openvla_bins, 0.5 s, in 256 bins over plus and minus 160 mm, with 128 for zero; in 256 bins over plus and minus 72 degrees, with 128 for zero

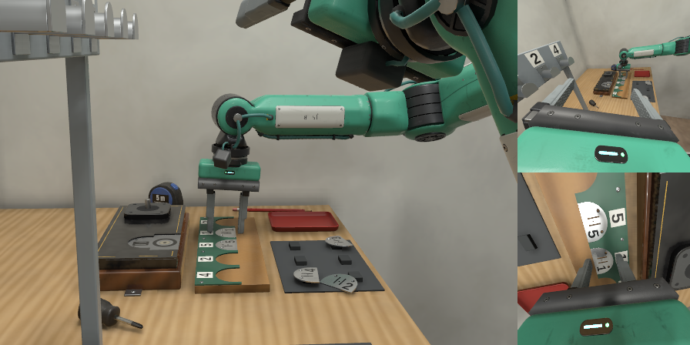R -62 99 1106, -8 98 20, -99 -6 -8, 46. L 46 -107 482, -40 -5 91, 87 28 40, 110. Camera 356, 1 -98 -21

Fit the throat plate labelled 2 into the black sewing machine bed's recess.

159 118 85 129 154 144 106 129 128 129 128 128 128 255
